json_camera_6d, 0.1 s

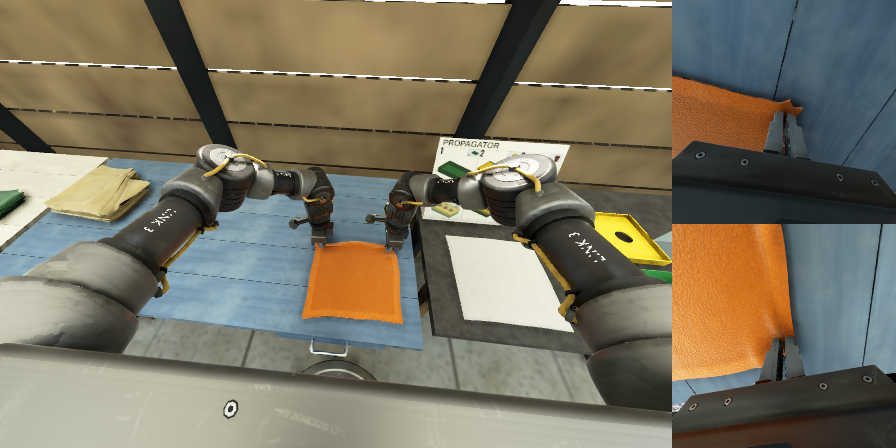R 190 84 815, 0 61 79, 7 -79 61, 6. L -52 71 825, 0 61 79, 8 -79 61, 5. Base. Head 5 52. Camera 1510, 0 -62 -79
{"right": {"position": [0.190, 0.084, 0.815], "rotation": [-0.997, -0.060, 0.044, 0.075, -0.792, 0.606], "gripper": 0.006}, "left": {"position": [-0.052, 0.071, 0.825], "rotation": [-0.997, -0.062, 0.051, 0.080, -0.789, 0.609], "gripper": 0.005}, "base": [0.000, 0.000, 0.000], "head": [0.087, 0.908]}

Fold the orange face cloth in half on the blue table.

{"right": {"position": [0.191, 0.086, 0.814], "rotation": [-0.997, -0.060, 0.046, 0.076, -0.787, 0.612], "gripper": 0.007}, "left": {"position": [-0.054, 0.072, 0.824], "rotation": [-0.997, -0.065, 0.047, 0.080, -0.786, 0.613], "gripper": 0.006}, "base": [0.000, 0.000, 0.000], "head": [0.087, 0.907]}
